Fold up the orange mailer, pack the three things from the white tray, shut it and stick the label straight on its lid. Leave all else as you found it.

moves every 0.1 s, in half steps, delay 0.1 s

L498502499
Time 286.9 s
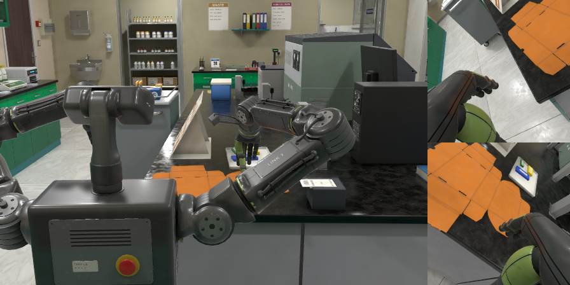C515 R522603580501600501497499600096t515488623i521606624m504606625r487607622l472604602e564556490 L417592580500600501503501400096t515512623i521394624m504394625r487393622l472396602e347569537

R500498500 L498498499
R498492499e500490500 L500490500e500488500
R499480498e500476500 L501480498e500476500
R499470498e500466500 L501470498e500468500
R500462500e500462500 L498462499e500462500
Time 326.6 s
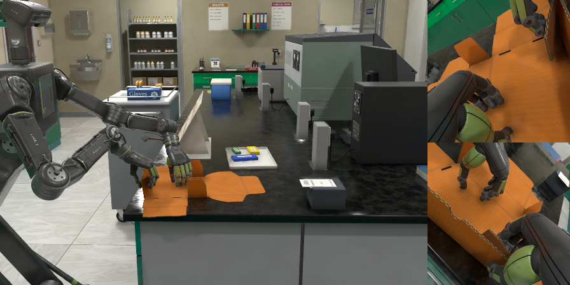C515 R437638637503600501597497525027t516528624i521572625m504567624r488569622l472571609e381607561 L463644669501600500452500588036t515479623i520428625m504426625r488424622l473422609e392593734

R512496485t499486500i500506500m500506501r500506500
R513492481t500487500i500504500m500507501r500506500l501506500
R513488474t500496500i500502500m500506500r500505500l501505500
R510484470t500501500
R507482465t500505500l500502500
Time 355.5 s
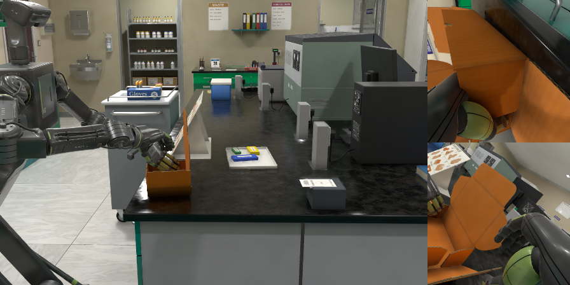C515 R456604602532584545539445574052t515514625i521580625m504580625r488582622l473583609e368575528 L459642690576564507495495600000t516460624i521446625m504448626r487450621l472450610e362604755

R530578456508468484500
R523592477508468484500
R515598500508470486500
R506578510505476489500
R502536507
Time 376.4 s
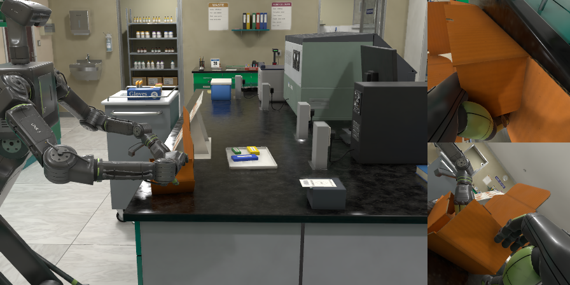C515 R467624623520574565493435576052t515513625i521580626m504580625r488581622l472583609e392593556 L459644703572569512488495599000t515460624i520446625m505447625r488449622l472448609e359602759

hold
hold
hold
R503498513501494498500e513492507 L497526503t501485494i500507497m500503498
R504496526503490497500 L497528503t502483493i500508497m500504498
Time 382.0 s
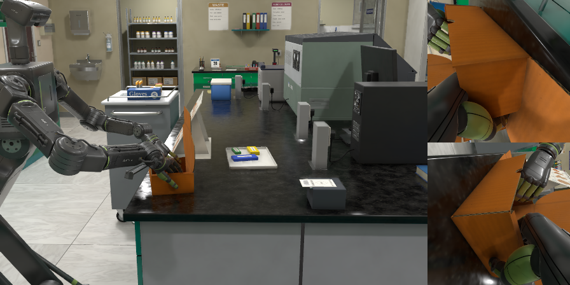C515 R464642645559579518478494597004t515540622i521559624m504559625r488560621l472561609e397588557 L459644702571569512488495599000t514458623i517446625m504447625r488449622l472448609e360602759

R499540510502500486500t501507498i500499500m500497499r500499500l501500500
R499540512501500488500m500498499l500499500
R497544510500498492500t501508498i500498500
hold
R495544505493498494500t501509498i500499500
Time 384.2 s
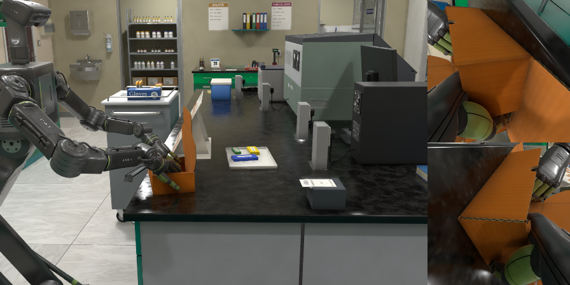C515 R466644647563576511479503598004t513537623i520555623m504556624r488556620l472558609e397589560 L459644703570570513487495599000t515457623i516445625m503447625r488450622l472448609e360602759

Rt506531485
Rr500498499l500499500
R496504501 L498508501
R489508501503496495500 L497518503501502496500
R483510502504492491500 L498528506502502494500
R483504502 L496530507
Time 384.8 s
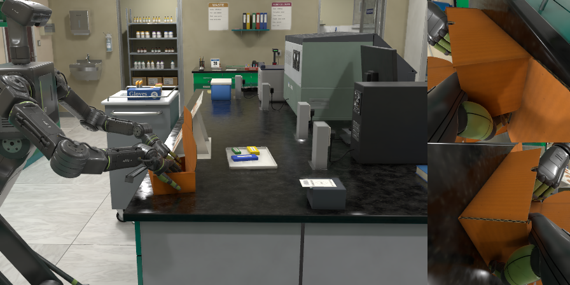C515 R465644647565575513479502598004t514536624i521555623m504555624r488556620l473556609e397590559 L459644702572568512488496599000t515457623i516444625m503447625r488450622l472448609e359602759

R487500503l500499500 L496530507503500497500
R491500504r500499500
Rt504532484 L497530510
hold
hold
Rt503532484
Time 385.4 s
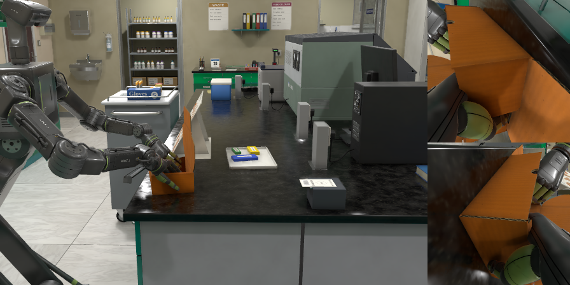C515 R464644646566574512478503598004t515536624i521555623m504555624r488555620l473555609e396590559 L459644702572569512488496599000t515456623i516444625m503447625r488449622l472448609e360602759

R493508504t502526489i499492497m500496498
R493520504t501521492i499494498m500497499r500500501
R493532504t500517494i500496499m500499500r500501501l500501500
R493544502503494495500t500515495i500498499
R493548502502494494500t502514496i500500499r500499500
R493548502498494493500t502513496i500501500m500501500r500499500
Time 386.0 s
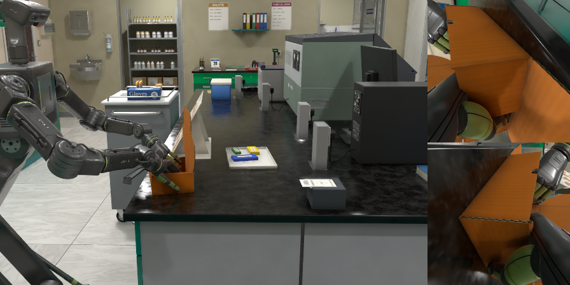C515 R464644647566574513479502598006t514533624i521554623m504554624r488556621l473556609e396590559 L459644702572569512488495599000t515457623i516445625m503447625r488449622l472448609e360602759

R493546502496492493500t502513496
R493546502496494493500t502512496i500501500
Rt503512497
R494542500500494492500t503511497i500501500
hold
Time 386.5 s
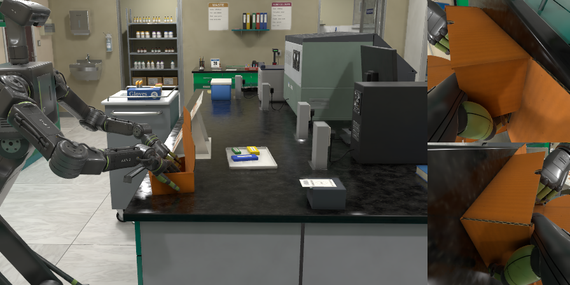C515 R464645647565575511478505597008t513532624i521556623m504555624r488555621l473556609e397590560 L459644702572568512488495599000t515457623i516444625m503447625r488449622l472448609e360602759

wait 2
Rt503511497
Ri500501501
R494542498498496491500t503510498m500501501
R504504501500500500500 L504504501500500500500
hold
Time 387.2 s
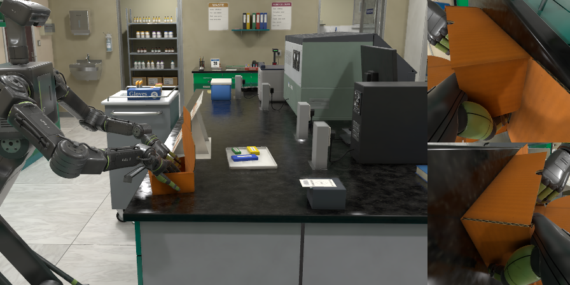C515 R464645647563577509478507597008t513533624i521557624m504556625r488555621l473556609e398590561 L459644703570570512488495599000t515457623i516444625m503447625r488449622l472448609e360602759

hold
Rt501508498i500499500m500498499
Rt501509498
Rt501508498
R496510499m500499500
R492530498498496493500
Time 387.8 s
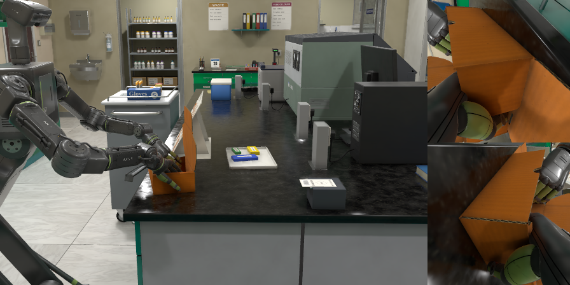C515 R465644648565576510478506597007t514534625i521557625m504556625r488555621l473556609e398590561 L459644703571569512488496599000t515456623i516444625m503447625r488450621l472448609e360602759

R488550497495494488500
R486554496490494491500t501508498
R489550493489496493500
R492546492494496492500
hold
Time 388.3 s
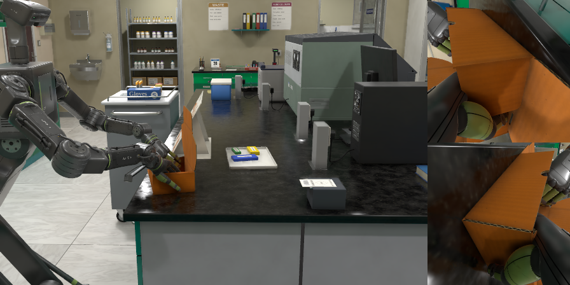C515 R464645649567574507477512597009t513532625i520556624m504555625r488555621l473556609e398591562 L459644702572569512488496599000t515456623i516444625m503447625r488450621l472448609e360602759

hold
R492538490
R492532490t504518495i500497499m500498499r500499500
R492524492t505529489i500491497m500495498r500498499l500499500
R492516492t507537482i500486494m501493496r500497499
R493508494
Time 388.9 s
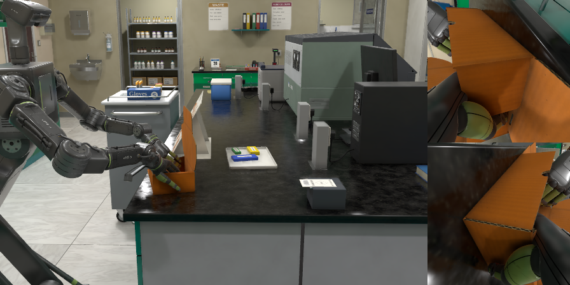C515 R464645648567574505478514596005t513535625i520555624m504554624r488554621l473556609e398591562 L459644702572569512488496599000t516456623i516444625m503447625r488450621l472448609e360602759

R491504496t506536483i499486494m500493497l500499500
R490502497m500492497r501498499 Lt503472485i503521491
Rl500499500
Rl500499500
hold
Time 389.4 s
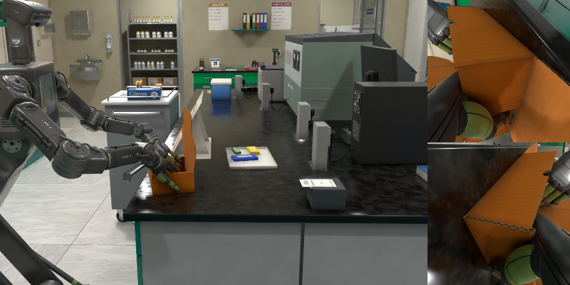C515 R464645647568574504478515597004t514536624i520555624m504554625r488553620l473554609e397591562 L460643702572568512488496599000t519456623i524444626m504448624r488451621l472448609e360602759

R494506498t504532485i500488495m500493496r500499500l500499500 Lt498471484r500501499
R496518499t503526489i500491496m500495497r499500500
R496530499t503522492i500493498m500496498
R495544497t502519493i500495498m500498499 Lt497471484i495522490
R495550497t503517494i500497499
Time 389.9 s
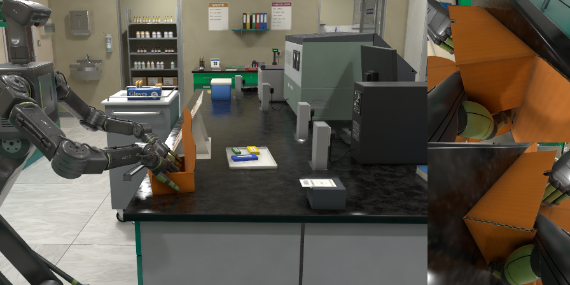C515 R464645648568573505478514597004t513534625i520554624m504553624r487553620l473553609e397591562 L459643702573568512487496599000t520457623i524444626m504448624r488451621l472448609e359602759

R495550495499494496500t503516495i500498499m500499500r500501501 Li496523489
R495548495495494495500t503516496i500499500
R495546497494496492500t503515496
R495544497492496492500t503514496i501500500m500500499 Li500522490
Rm500500499r500499500
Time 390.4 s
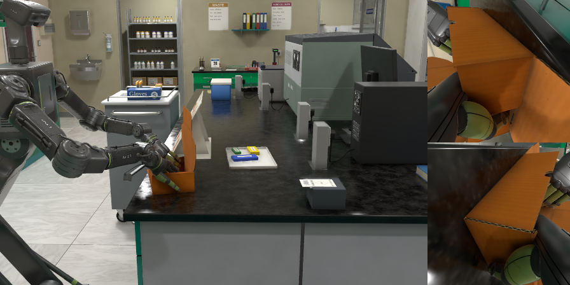C515 R464645648568573504477516596005t513533625i520554624m504553624r487554621l473553609e398591563 L459643702572568512488496599000t517456623i519443626m503447625r488450621l472448609e360602759

hold
Rt503513496
Rm500500501
Rt502513497i500500501
R495544497493500494500t502512497i500501501
R494544498491500494500t502511497
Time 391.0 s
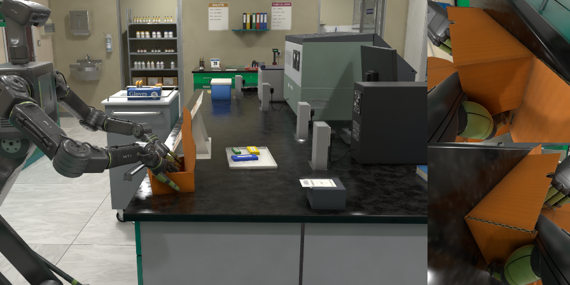C515 R464645648568573504476518595006t513533625i520554624m504553625r487553621l473553609e399591563 L459643702572568512488496599000t517456623i520443626m503447625r488450621l472448609e360602759

R496544499491500494500
R496544499489502493500m500501500
Rt502511498
hold
hold
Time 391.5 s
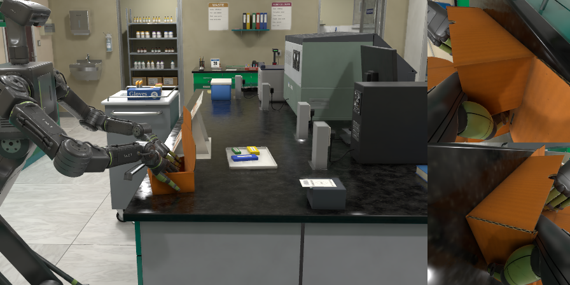C515 R464645648569573503474520595007t513532625i520554624m504554625r487553621l473553609e399590563 L459643702572568512488496599000t517456623i520443626m503447625r488450621l472448609e360602759

R496536499t503519494i501498499m500498499r500499500 Lt498471485i500523489
R496528499t504530488i500492497m500495498r501497499
R496520499t506538482i500487494m501493496r501496498
R494512500
R494504500i500486494r500498499
R496498501m500493497
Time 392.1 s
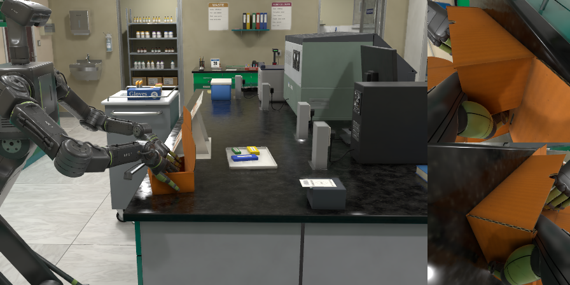C515 R464645648569573501475522594004t514536624i520555624m505553624r488550620l473553609e399590563 L459643702572568512488496599000t516456623i519443626m503447625r488450621l472448609e359602759

R498496501
Lt499472484i501522489m501509495
Rt503531485
Rt502525490i500489496m500495498r500499500
R498502499t501522492i500491497 Lt498472484i500524488r500501500
R500516500t501518494i500493498m500497499
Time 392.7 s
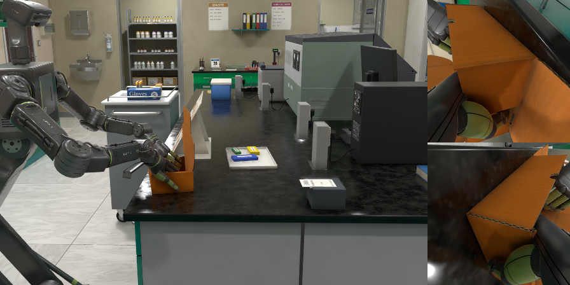C515 R464644648570572500476523594004t515536624i521556624m504554625r488551621l473553609e398591563 L459643703572568512488496599000t517456623i520443626m503447625r488450621l472448609e359602759

R500530500t500517494i499494498m500497498
R501542498t499514495i499496499m500498499 Li501523489r501503499
R501552498t501515495m500499499
R499550496495500497500r500501500
R501548496491500496500t502515496i501499500 Li501522490r500502499
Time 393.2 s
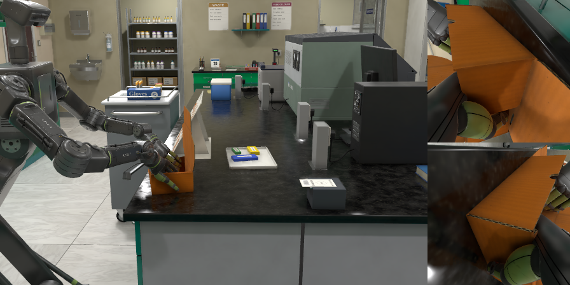C515 R463645648569572501476522595005t515534625i520554624m504553624r488550621l473553609e399591564 L459643703572568512488495599000t516456623i518443625m503447625r488450621l472448609e360602759

R501546496
R501544496491502494500t501514496
R501544496491504496500t501513496i501500500 Li498525488
hold
Rm500500501
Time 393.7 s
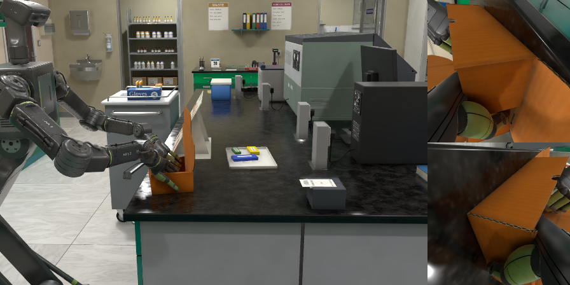C515 R463645648570572500475524594005t515534625i520555624m504553624r488551621l473553609e399591564 L459643703572568512487496599000t517456623i521443626m503447625r488450621l472448609e360602759

Li499523489
Rt501512497
Rt501511497r500501500
R499544498491504496500i500500501 Li498524488
R499544498489504495500t500510498m500501500
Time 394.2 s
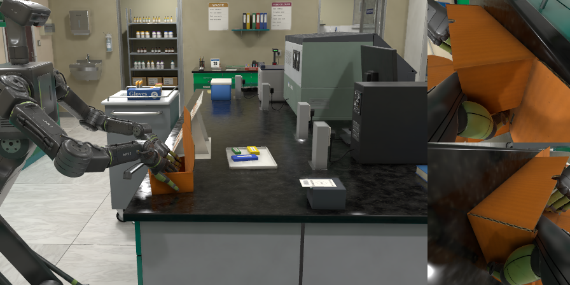C515 R463645648570571500475524594006t515534625i520555624m504553625r488552621l473553609e399591564 L459643703572568512487496599000t517456623i521443626m503447625r488450621l472448609e360602759

R501544498488504497500r500501501
R501544498i501501501
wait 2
R501536498t501518494i501497499m500498499r500498499
R501526498t503529488i500491496m500495497r500497499
R501518498t504537482i500486494m500492496r501496498
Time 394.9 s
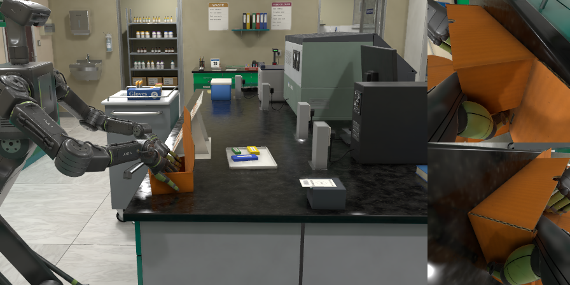C515 R463645648570572500474525593005t515534625i520555624m504554624r488552621l473553609e399590564 L459643703572568512487496599000t517456623i521443626m503447625r488450621l472448609e360602759

R498510499t504536482
R498502499493504496500
R500494500
R502494501
hold
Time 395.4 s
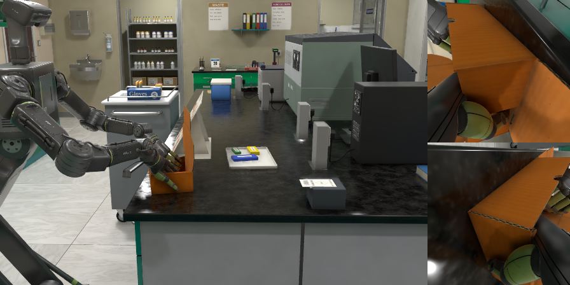C515 R463644648571571497476528593003t516537624i521557624m503553624r488550620l473553609e399590564 L459643703572568512487496599000t517456623i521443626m503447625r488450621l472448609e359602759

Rt501532484i499482492
R498502499t498525489i499484493m501494496r500499500 L498508499i499523489r501503499
Rt497522491i498486494m501494497
R498502499t497524490i498485494 Li499522490
Li500521491
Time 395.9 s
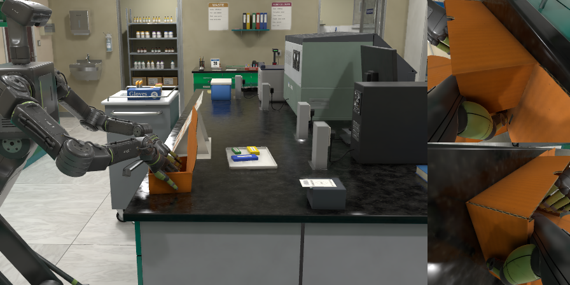C515 R463644648571570496477529593003t518538624i521558625m503553624r488550621l473553609e399591564 L459644703572568512488496599000t514457623i519444625m503447625r488449622l472448609e360602759

R500508500t497518492i499490496m501496498
R500522500t496515494i499491497m501497499r500501500 Li499522490
R498538499t495514495
R501548498t500516495i500494498m500498500
R501552496496500501500t500515495m500499500
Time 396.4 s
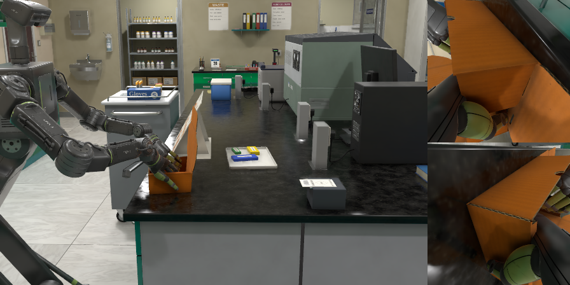C515 R463645648571570496477528593004t516535624i521556624m504553624r488551621l473553609e399591565 L459644703572568512487496599000t515457623i520444626m503447625r488449622l472448609e360602759

R500548494492500498500t500515495i500497499
R500544494t500514496r499501500
R499544496490502497500t500513496m500501500
Ri500498500
R501544496491502496500
